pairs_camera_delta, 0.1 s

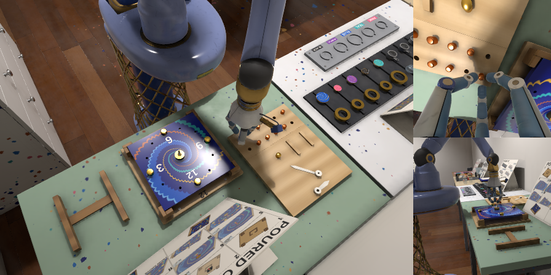R 103 -11 785, 0 51 86, -93 31 -19, 19, tips 0 -17 147, 15 9 146, -15 9 147. Base. Camera 715, 1 -50 -86

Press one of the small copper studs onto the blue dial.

position x=+0 y=+5 z=+10 rotation rx=+0.0 ry=+0.1 rz=+0.0 grip=-10 thumb thumb_x=+0 thumb_y=+6 thumb_z=+0 index index_x=-4 index_y=-3 index_z=+0 middle middle_x=+4 middle_y=-2 middle_z=+0
